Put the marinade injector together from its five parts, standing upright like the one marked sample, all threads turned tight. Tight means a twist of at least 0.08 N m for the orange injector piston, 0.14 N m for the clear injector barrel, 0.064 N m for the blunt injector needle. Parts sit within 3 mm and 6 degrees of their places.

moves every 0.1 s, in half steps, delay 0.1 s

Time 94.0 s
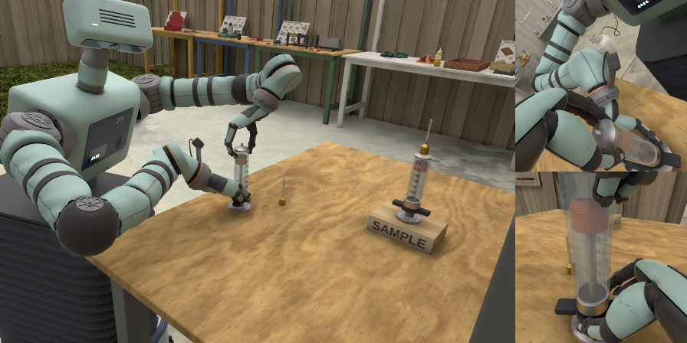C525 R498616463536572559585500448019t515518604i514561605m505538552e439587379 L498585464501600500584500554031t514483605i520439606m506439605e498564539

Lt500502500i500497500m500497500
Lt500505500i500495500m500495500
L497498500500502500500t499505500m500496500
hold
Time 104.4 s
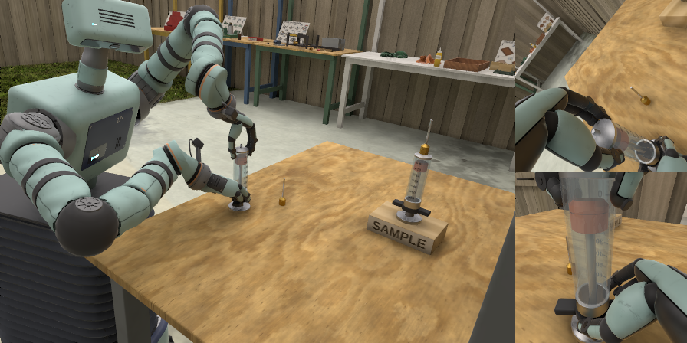C525 R498616463536572559585500448019t515518604i514561605m505538552e439587379 L498586464500600500431500427031t512483605i521439606m506439606e468517516

Lt502486496i499506498m499507497
Lt502487497i499506499
L500496503499506499500t501486497i499508499m500508498
L500496503499524499500
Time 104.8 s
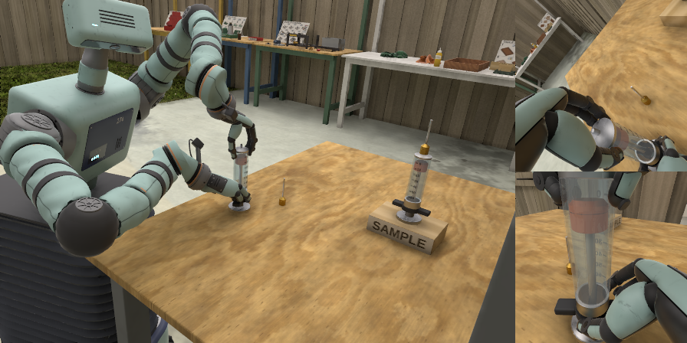C525 R498616463536572560585500448019t515518604i514561605m505538552e439587379 L498586464500600500431500427029t513481604i520439605m505440605e467517515

L499496501500548500500
L499496504499582501500
L499496504499606501500
L500496503500614500500e580562606
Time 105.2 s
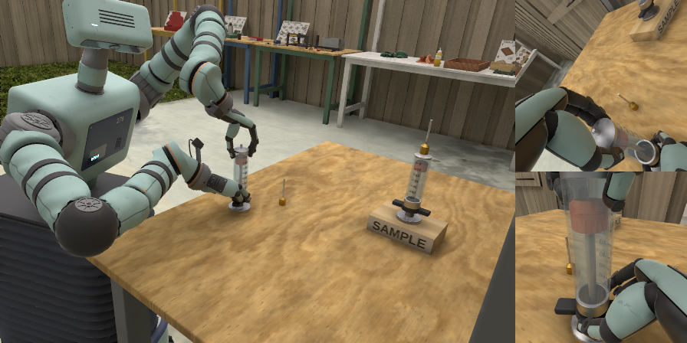C525 R498616463536572560585500448019t515518604i514561605m505538552e439587379 L498586463500600500409500458029t513482604i520440605m505440605e473518525

L499496501500616500500
L499496501499616501500
L499496501499616501500
L500498503499616501500
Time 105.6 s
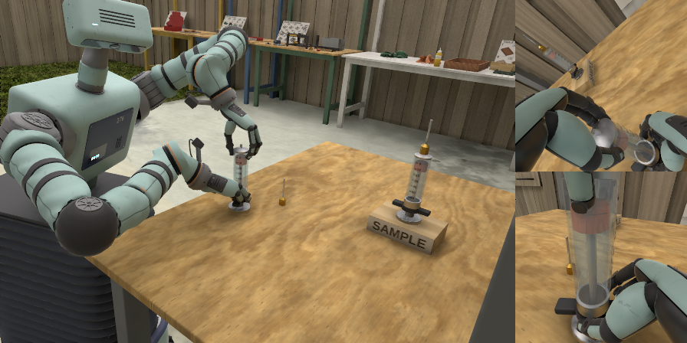C525 R498616463536572559585500448019t515518604i514561605m505538552e439587379 L498586463500600501406499533029t513482604i520440605m505440606e488533547

L500498503499616501500
L499496501499616501500
L499496501499616501500
L500496500497616503500
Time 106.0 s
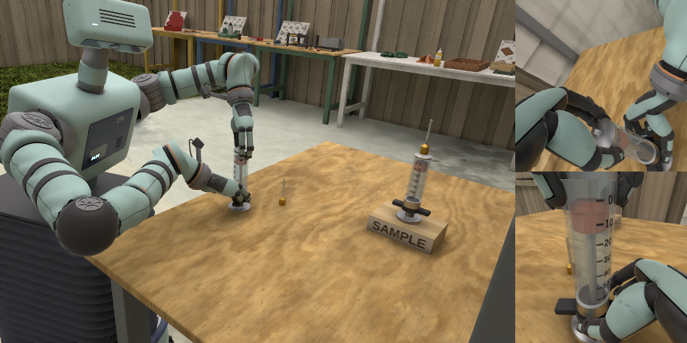C525 R498616463536572559585500448019t515518604i514561605m505538552e439587379 L498586464501600502476499597029t513482604i520440605m505440606e494552559

L499496499499616504500
L496496499500618503500
L496496499500608503500t500492498i499505499m500504498
L496496499500578503500t500499500i500501500m500501500
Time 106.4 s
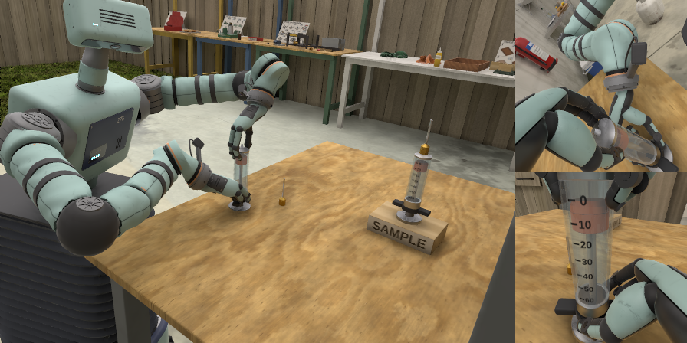C525 R498616463536572559585500448019t515518604i514561605m505538552e439587379 L498586464501600500560499580029t513482604i520440605m505440606e498563548

L494496500500540500500t500501500i500499500m500499500e498510458
L494496500500498500500t500501500i500498500m500498500
Rt501532488 L496496501501458501500t500501500i500498500m500498500
L497496503501420501500t500502500i500497500m500497500
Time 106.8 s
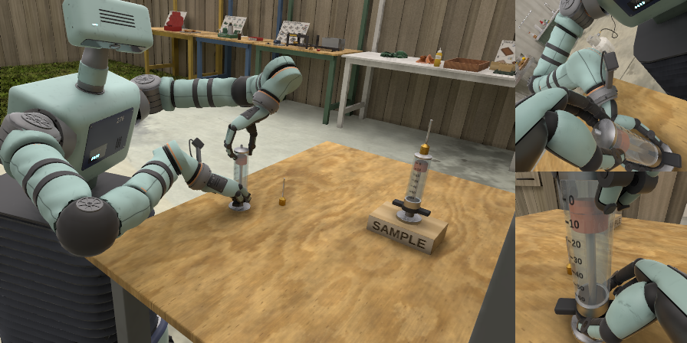C525 R498616463536572559585500448019t515518604i514561605m505538552e439587379 L498586463500600500582500557033t513484605i520438606m505439606e498565540

L499498501500396500500t500505500i500495500m500494500
L499498501500390500500
L499496501500390500500t500494500i500506500m500506500
L497496500499388499500t500494500i500505500m500506500
